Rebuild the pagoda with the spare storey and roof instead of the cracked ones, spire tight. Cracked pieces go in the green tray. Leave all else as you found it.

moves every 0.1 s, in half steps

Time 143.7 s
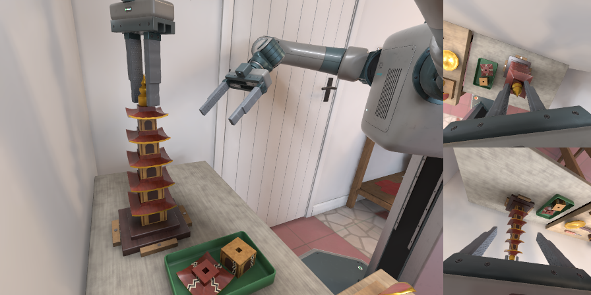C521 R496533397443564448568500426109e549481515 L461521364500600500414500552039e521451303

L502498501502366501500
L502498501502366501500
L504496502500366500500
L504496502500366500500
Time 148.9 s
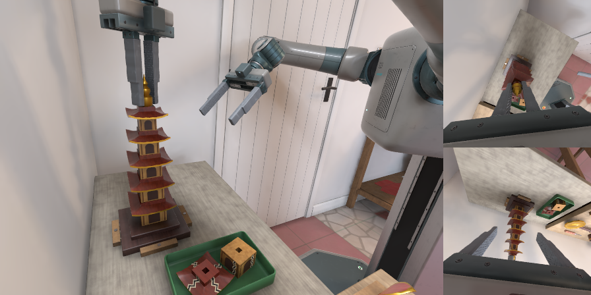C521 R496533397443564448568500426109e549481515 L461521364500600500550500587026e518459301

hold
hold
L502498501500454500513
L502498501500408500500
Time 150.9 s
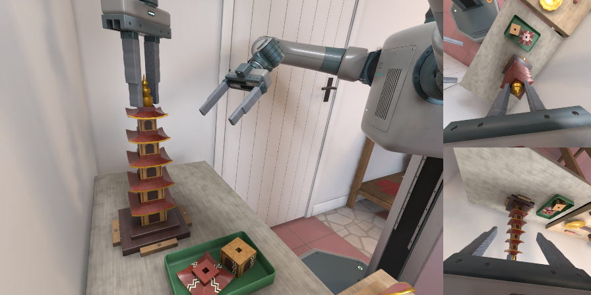C521 R496533397443564448568500426109e549481515 L461521364500600500474500403039e524441308

L504496502500368500500
L502496501502368501500e502486519
L502496501502366501500e497498510
L503498499500374500500e496504505
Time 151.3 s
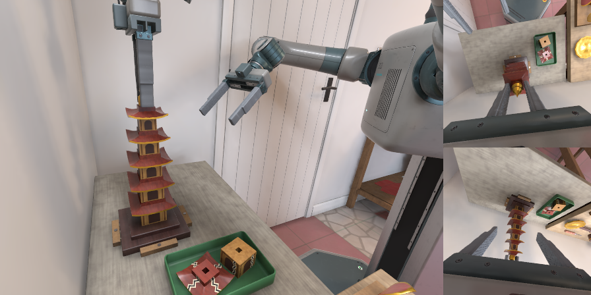C521 R496533397443564448568500426109e549481515 L461521364500600500552500415039e526437310

L504498500500412500500
L504498502500462500461e491512500
L503498504500532500500e484536483
L502498501500586500500
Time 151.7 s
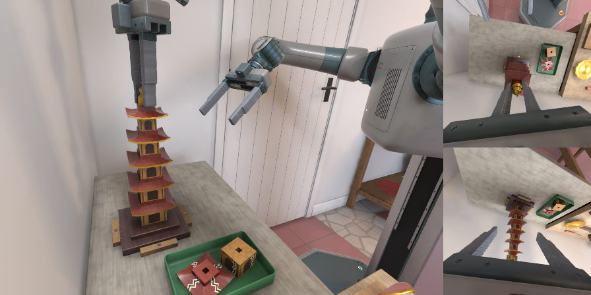C521 R496533397443564448568500426109e549481515 L461521364500600500564500423027e525438309

L502498501500620500500
L504498502500632500500
L504498502500634500500
L504498502500634500500
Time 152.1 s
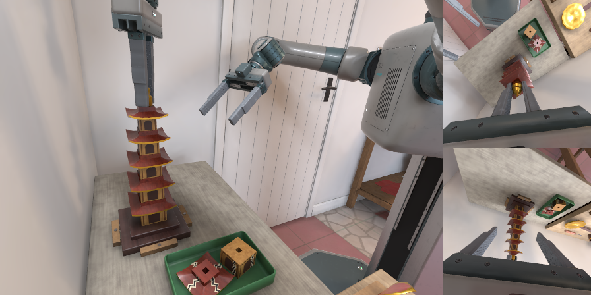C521 R496533397443564448568500426109e549481515 L461521364500600500490500400027e523444306

L502498501500630500500
L502498501500626500500
L502498501500626500500
L502498501500630500500
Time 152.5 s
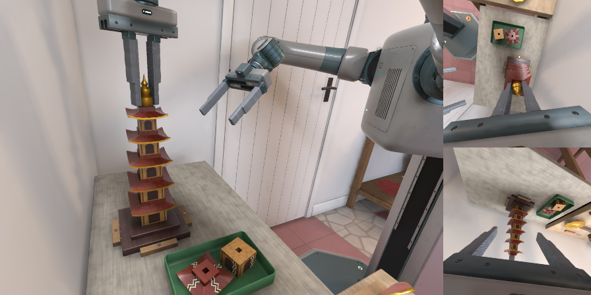C521 R496533397443564448568500426109e549481515 L461521364500600500423500436027e522448304

L502498501500632500500
L502498501500632500500
L502498501500618500500e489526499
L502498501499598502500
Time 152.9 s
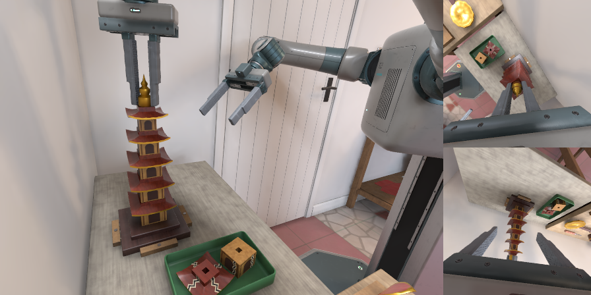C521 R496533397443564448568500426109e549481515 L461521364500600500400500507027e521452303

L502498501499570502500
L502498501500546500500
L502498501500532500500
L502498501500528500500
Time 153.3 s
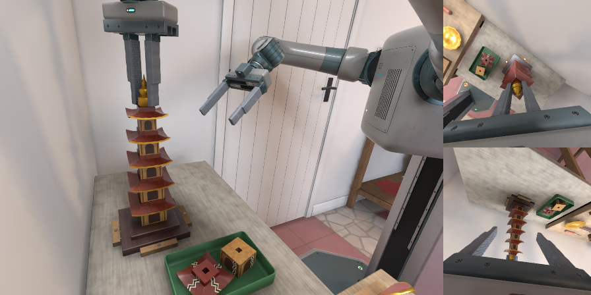C521 R496533397443564448568500426109e549481515 L461521364500600500406500535027e520454302

L502498501499526502500
L502498501499526502500
L502498501499524502500
L502498501500526500500
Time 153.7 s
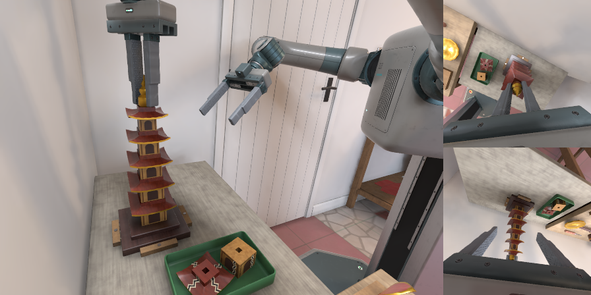C521 R496533397443564448568500426109e549481515 L461521364500600500413500549027e520454302

L502498501500526500500
L502498501500526500500
L502498501500526500500
L502498501499526502500
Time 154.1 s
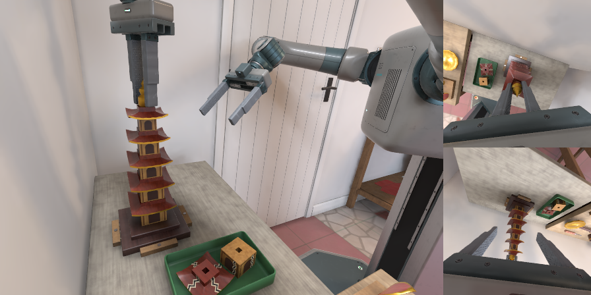C521 R496533397443564448568500426109e549481515 L461521364500600500421500562027e520455302

L502498501499526502500
L502498501499526502500
L502498501500526500500
L504498502500526500500e497498507
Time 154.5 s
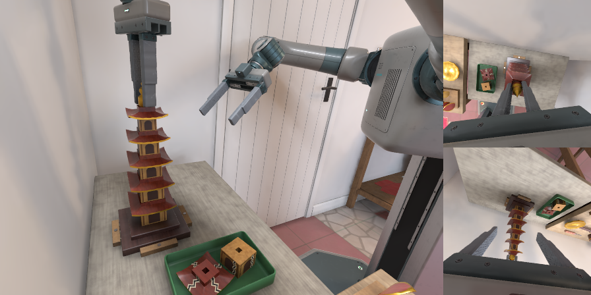C521 R496533397443564448568500426109e549481515 L461521364500600500432500573027e520455302

L504498502500526500500
L504498502500526500500e502484510
L504498502500538500500
L502498501500554500500
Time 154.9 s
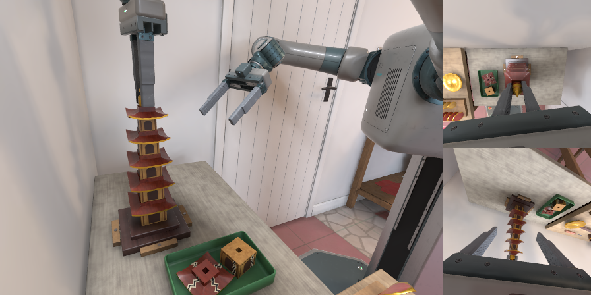C521 R496533397443564448568500426109e549481515 L461521364500600500447500585026e520453302

L504498502500568500500
L504498502500574500500
L504498502500562500500
L504498502500546500500
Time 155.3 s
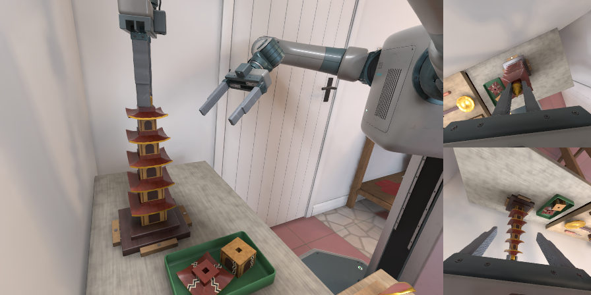C521 R496533397443564448568500426109e549481515 L461521364500600500484500599026e520454302

L504498502500532500500
L504498502500496500500
hold
hold
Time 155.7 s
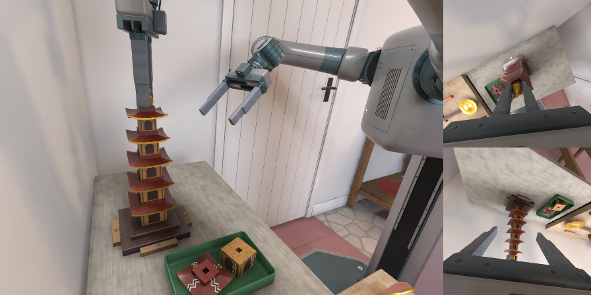C521 R496533397443564448568500426109e549481515 L461521364500600500487500599026e520454302

hold
hold
L504498502500498500536
hold
